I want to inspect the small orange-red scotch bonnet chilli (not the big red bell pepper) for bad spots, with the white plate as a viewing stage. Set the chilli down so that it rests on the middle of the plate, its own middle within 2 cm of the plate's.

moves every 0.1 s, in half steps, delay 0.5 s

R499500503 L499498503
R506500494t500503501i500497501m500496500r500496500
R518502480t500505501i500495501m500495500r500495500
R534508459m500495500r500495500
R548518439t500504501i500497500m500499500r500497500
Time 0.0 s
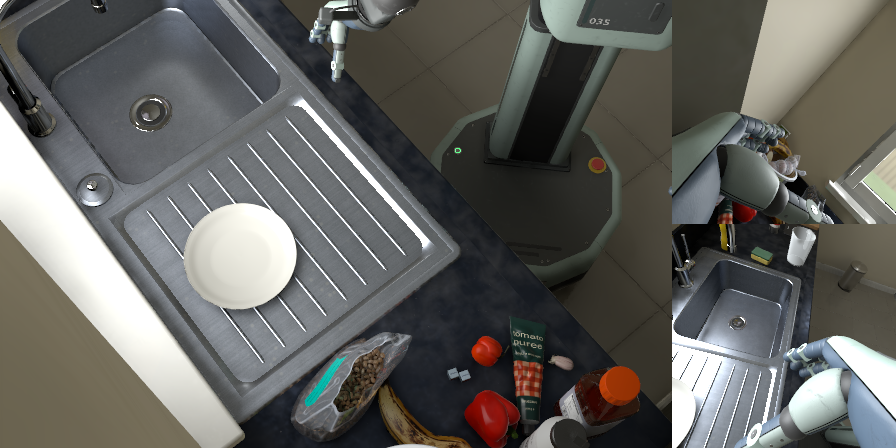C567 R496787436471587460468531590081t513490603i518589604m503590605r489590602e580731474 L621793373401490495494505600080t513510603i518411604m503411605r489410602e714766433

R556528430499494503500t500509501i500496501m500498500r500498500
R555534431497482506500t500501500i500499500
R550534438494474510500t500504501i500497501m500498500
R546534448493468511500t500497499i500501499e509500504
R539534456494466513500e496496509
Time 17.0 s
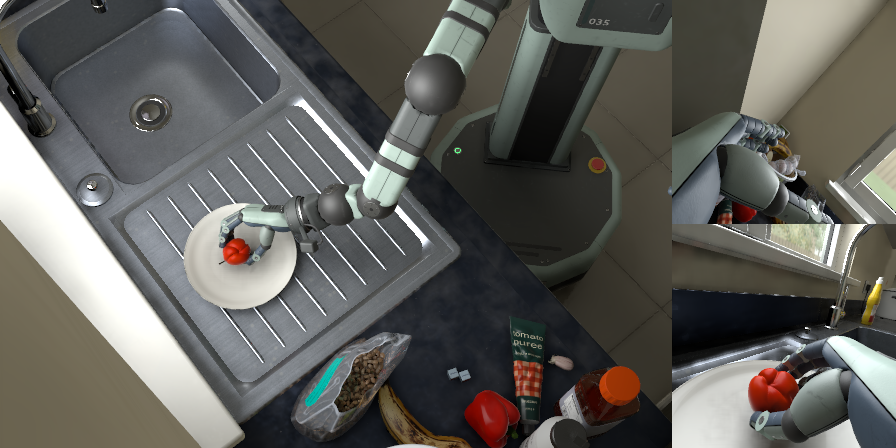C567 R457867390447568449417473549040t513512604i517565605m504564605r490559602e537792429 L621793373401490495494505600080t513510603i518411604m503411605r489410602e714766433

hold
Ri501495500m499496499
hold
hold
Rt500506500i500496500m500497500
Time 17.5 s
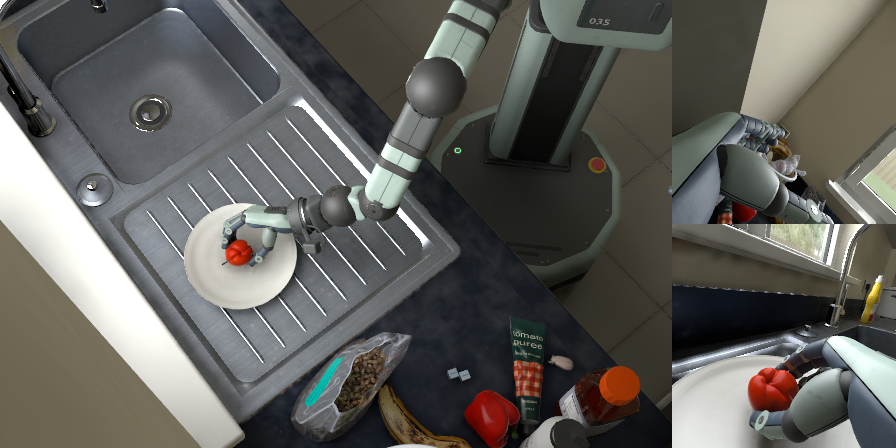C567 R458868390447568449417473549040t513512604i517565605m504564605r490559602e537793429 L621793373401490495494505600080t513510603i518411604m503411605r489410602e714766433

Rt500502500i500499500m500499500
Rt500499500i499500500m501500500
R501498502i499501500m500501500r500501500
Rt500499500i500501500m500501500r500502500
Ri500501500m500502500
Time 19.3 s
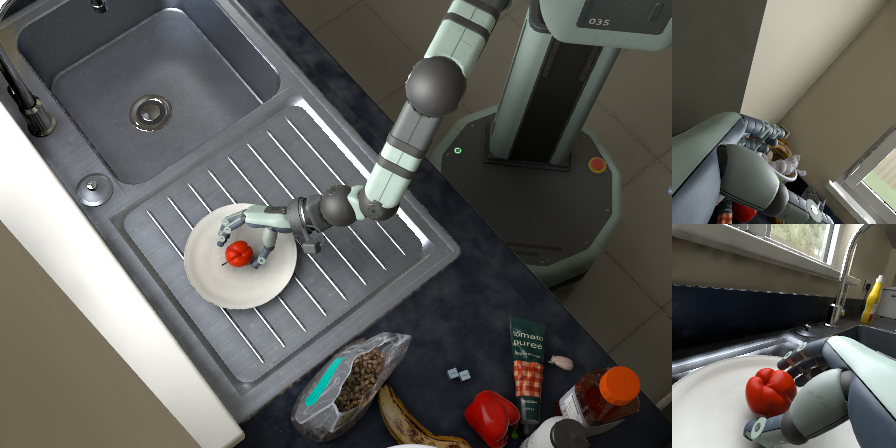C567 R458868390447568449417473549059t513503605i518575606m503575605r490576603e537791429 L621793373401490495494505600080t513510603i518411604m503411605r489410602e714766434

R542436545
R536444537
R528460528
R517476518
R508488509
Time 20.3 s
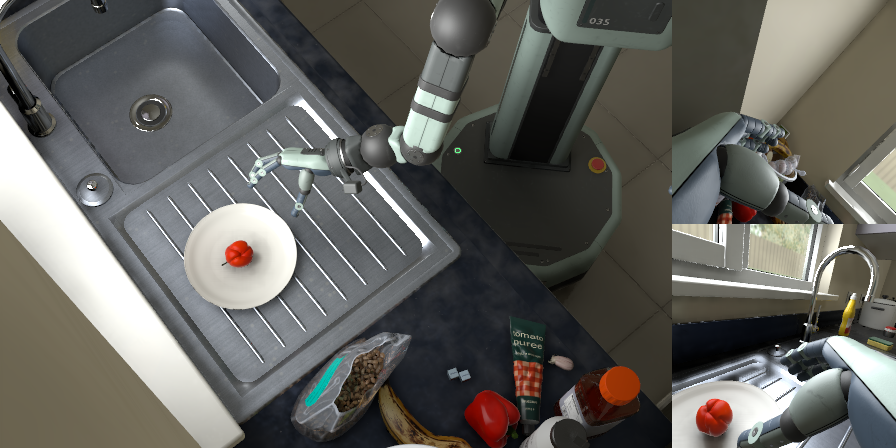C567 R474844406447568449417473549074t513496605i518582606m503582605r490583603e544762437 L621793373401490495494505600080t513510603i518411604m503411605r489410602e714766433

hold
hold
hold
hold
hold
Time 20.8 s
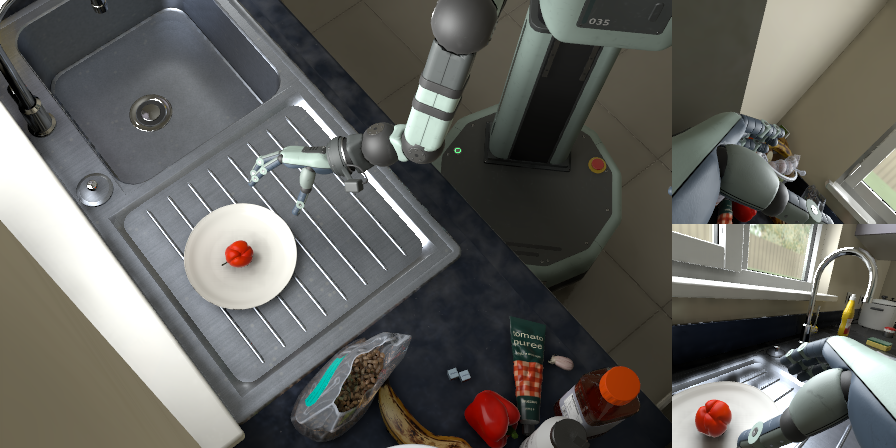C567 R474844406447568449417473549074t513496605i518582606m503582605r490583603e544762437 L621793373401490495494505600080t513510603i518411604m503411605r489410602e714766433

hold
hold
hold
hold
hold
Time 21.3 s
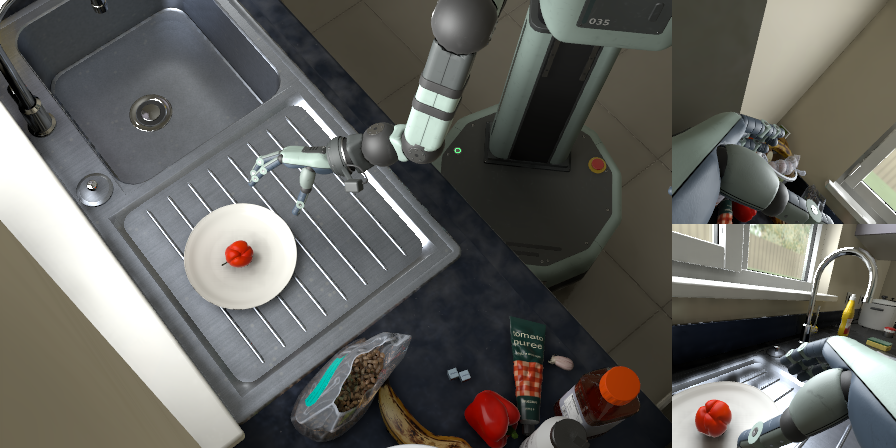C567 R474844406447568449417473549074t513496605i518582606m503582605r490583603e544762437 L621793373401490495494505600080t513510603i518411604m503411605r489410602e714766433

done
